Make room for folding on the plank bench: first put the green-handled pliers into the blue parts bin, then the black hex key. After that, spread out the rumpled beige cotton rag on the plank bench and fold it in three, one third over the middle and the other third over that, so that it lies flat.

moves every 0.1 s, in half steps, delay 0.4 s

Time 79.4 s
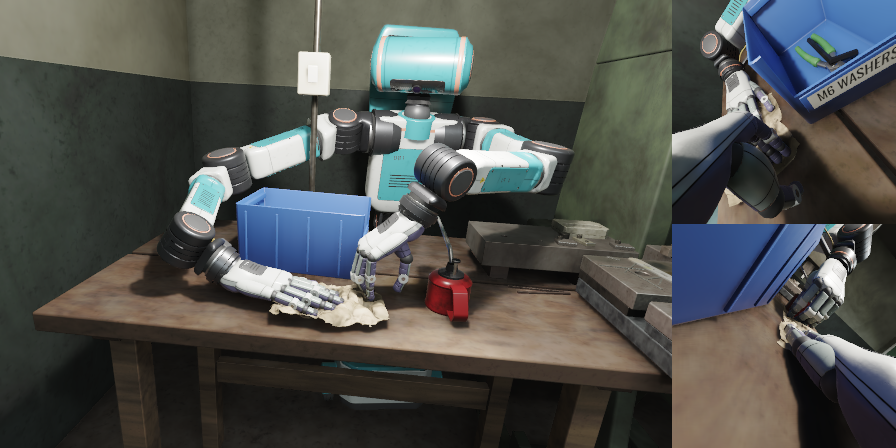C517 R481595399535593495593465487029t555604574i526642590m505653593r482643590l461620581e436545479 L521578404515599502599485502034t515477622i521428623m504428623r487428620l472426608e603529449

R499518501m499494508r500496504
R499520501m499493508r500496505
R499522501t501499501i500495506m499493508r500495506
R497524503t500499501m499492509 L499506499
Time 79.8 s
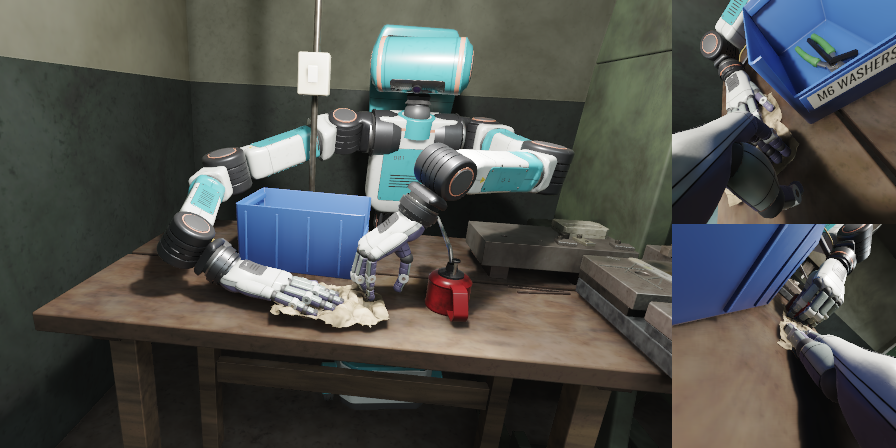C517 R481595399535593495592464487028t556604574i527642590m505652594r482643590l461620581e436545479 L521578404515599502599485502034t515477622i521428623m504428623r487428620l472426608e603529449

R497524503m499492509
R497524503i500494507m499491509r500495506
Rm499491510 Lm500495501
Rt500499502m499491510r500495507
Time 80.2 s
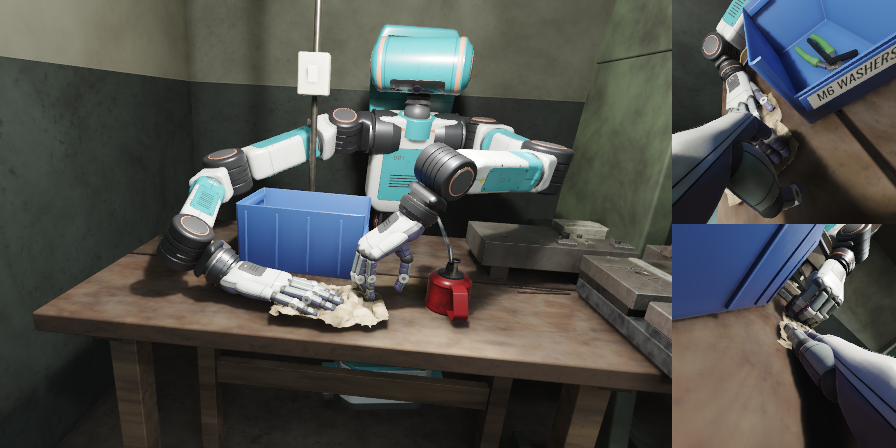C517 R481596399537593495592463488028t556604574i527642590m505652594r483643591l461620581e436546479 L521578404515599502599485502034t515477622i521428623m504428623r487428620l472426608e603529449

Ri500493507m499491511
Ri500493508m499490511 L499504499t500498500i500501500m500499501r500501500l500501500
R497526503 L499494499t500496499i500502500m500501500r500505500l500504500
Rm499490511r500494506 L499480499t500499500i500501500r500501500l500501500
Rr500493508 L497462494t500497500i500502500m500502500r500503500l500502500
